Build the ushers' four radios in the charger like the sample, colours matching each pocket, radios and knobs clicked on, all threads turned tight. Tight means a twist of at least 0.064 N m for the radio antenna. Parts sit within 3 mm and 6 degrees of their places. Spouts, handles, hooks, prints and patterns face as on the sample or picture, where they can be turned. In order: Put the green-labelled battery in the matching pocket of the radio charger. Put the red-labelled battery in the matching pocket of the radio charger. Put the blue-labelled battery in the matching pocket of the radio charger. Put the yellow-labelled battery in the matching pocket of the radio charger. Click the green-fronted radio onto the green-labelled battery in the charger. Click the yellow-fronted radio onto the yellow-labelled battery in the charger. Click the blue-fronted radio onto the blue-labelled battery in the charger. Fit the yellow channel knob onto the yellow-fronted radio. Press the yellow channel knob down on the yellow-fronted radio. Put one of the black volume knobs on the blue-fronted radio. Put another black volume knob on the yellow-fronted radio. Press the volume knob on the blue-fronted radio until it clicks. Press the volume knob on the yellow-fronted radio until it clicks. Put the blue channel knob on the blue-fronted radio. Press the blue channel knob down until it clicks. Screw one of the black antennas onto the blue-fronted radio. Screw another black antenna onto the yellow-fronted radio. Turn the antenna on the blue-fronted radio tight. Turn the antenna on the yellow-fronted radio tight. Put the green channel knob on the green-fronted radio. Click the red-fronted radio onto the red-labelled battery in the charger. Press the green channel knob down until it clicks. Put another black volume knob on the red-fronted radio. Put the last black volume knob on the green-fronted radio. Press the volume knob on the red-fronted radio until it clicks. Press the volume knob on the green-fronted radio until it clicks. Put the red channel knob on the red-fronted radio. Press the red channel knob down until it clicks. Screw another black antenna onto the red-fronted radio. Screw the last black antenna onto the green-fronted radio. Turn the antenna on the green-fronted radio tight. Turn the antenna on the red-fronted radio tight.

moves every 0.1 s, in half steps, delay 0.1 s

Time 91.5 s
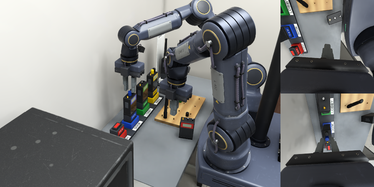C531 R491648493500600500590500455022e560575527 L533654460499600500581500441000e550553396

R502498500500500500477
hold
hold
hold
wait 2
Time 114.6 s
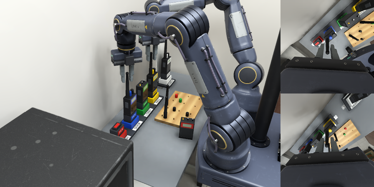C531 R514635539500600500590500544022e592565546 L488635488500600501593500537022e533559425

R500498498500500500478 L500500498500502500478
R502498498
hold
hold
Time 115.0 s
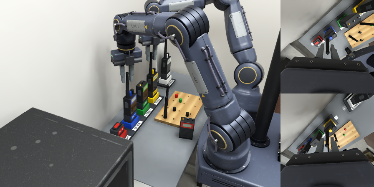C531 R514635539500600500589500545020e592565546 L488635488500600500593500537013e532560425

hold
hold
R502498498500508500500 L502498498500506502500
R502500498500546500500 L502500498500544502500
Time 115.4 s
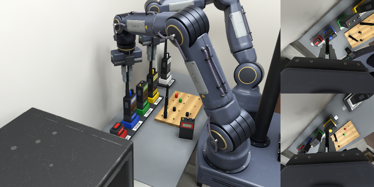C531 R514635539500600500590500544010e592565545 L488635488500600500593500536010e532560425

R502500498500586500500 L500500498500586500500
R500500498500606500500 L501500496500606500500
R500500498500610498500 L500500498500610502500
R502500498500610500500 L500500498500610502500e476512486
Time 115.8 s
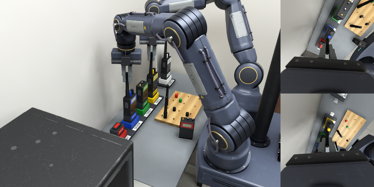C531 R514635539500600500598500482010e591563542 L488635488500600500597500474010e530561423

R502500498500608500500 L500500498500608500500
R502500498500610500500 L500500498500610502500
R502500500500608500500 L500500498500608502500
R502500500500608500500 L500500498500608502500
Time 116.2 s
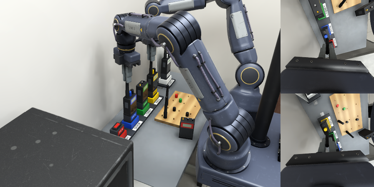C531 R514635539499600500555500416010e591561538 L489635488500600500548500412010e525563420

R502500498498612498500e494498492 L500500498500610502500
R502500498500610498500 L500500498500608502500
R502500498500608500500 L500500500500608502500
R502500498500610500500 L500500500502610502500
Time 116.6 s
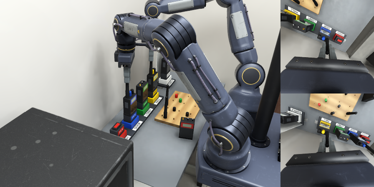C531 R514635539500600500475500403010e591560535 L488635488500600500468500405010e522565418

R502500498500608500500 L500500500502608502500e478516489
R502500498498606500500 L500500500502608502500
R502500498498610500500 L500500500502610502500
R503500497500610500500 L500500500502608502500
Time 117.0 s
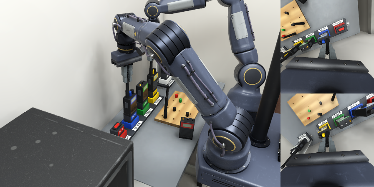C531 R514635539500600500412500452010e590559532 L488635488500600500409500459010e518568416

R503500497500608500500 L502500500502606500500
R502500498498608500500 L502500500502608500500
R500500498498608500500 L502500500502610500500e477520491
R500500498500608500500 L502500500502608500500
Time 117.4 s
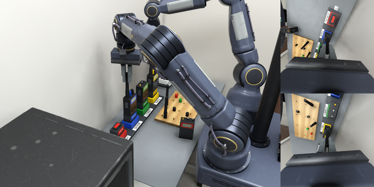C531 R514635539500600500405500531010e590558528 L488635488500600500408500538010e514571414

R502500498500610500500 L502500500502610500500
R502500498500608502500 L502500500502608500500
R502500498500606502500 L502500500502606500500e477522493
R500500498500586500500 L502500500502586500500
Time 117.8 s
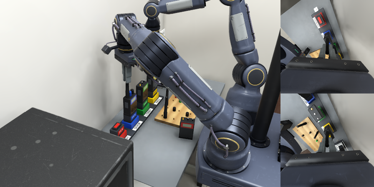C531 R514635539500600500458500591010e589557524 L488635488500600500464500593010e510575413

R500500498500562500500 L502500498500560500500
R502500500500536500500 L502500498500536500500
R502500500500516502500 L502500498500518500500
hold
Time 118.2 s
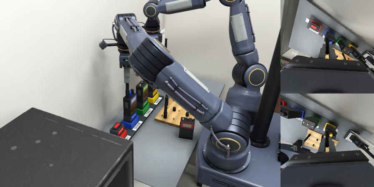C531 R514635539500600500497500600010e588556522 L488635488500600500504500600010e508577412

hold
R502500498500500500512 L502500498500500500512
hold
hold
hold
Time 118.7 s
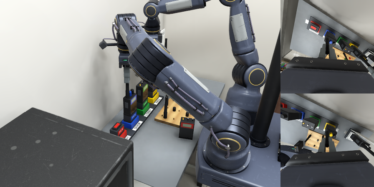C531 R514635539500600500498500600017e588556522 L488635488500600500505500600021e508577412

R502498498500492500500 L502498500500492500500
R502498498500456500500 L502498500500456500500
R502498500500418500500 L502496500500416500500
R502498500500398500500 L502496498500396500500e516484504
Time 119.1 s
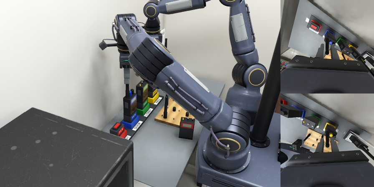C531 R514635539500600500476500597022e588557523 L488635488500600500483500599022e510575413

R502498500500394502500 L502498498502394500500
R500498498500396502500 L502500498500396500500
R502498498500394500500 L504498499500396500500
R502498500500394500500 L502498500500394500500
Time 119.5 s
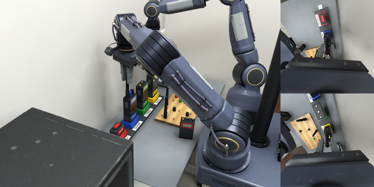C531 R514635539500600500414500552022e590557527 L488635488500600500418500557022e514571414

R502498500500394500500 L500498498500394500500
R502498498500396500500 L500500498500396500500e511490507
R502498498500396500500 L502498498500396500500
R502500498500394500500 L502498498500396500500
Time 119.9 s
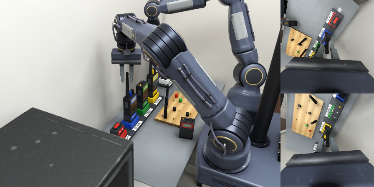C531 R514635539500600500403500474022e590558531 L488635488500600500402500481022e518568416

R502500498500396500500 L502498500502396500500
R502500498500394500500 L502500500502394500500
R502498498500394500500 L502498498500394500500
R502498498500394500500 L502498498500396500500
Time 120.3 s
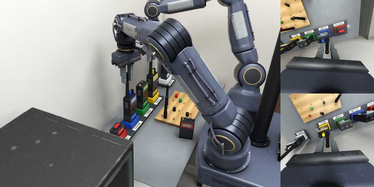C531 R514635539500600500450500413022e591559535 L488635488500600500444500417022e522565418

R500498498500394500500 L502498498500396500500e510494509
R500500500500394500500 L502500498500394500500
R502500500500396500500 L500500498500396500500
R502498498500394500500e501512523 L502498498502394500500
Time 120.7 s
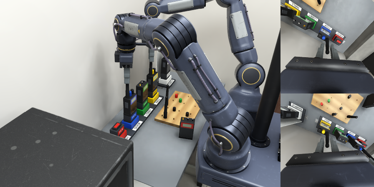C531 R514635539500600500526500404022e591561538 L488635488500600500519500402022e525563420

R502498498500394502500 L502498498502394500500
R502498498500394502500 L502498498500394500500
R502498498500394500500 L502498498500394500500
R500500498502396500500 L502498498500396500500
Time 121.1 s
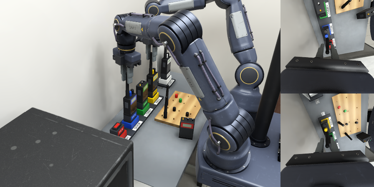C531 R514635539500600500588500452022e592563542 L488635488500600500583500445022e529561422

R500500498500396500500 L500500498500396500500
R502500498500396500500 L500500500502396500500e508496510
R502498498500400500500 L502498500502400500500
R502498498500440500500 L502498498500440500500
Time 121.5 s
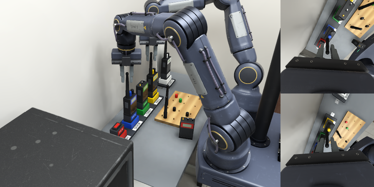C531 R514635539500600500596500528022e591565546 L488635488500600500598500520022e532560425

R502498498500480500500 L502498498500480500500
hold
R500498498500500500478 L501498496500500500478
hold
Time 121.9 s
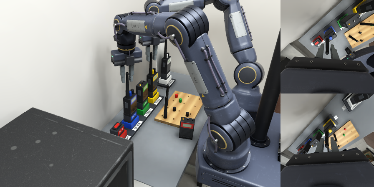C531 R514635539500600500590500544022e591565546 L488635488500600500593500537022e532559425

L502500498
hold
hold
hold
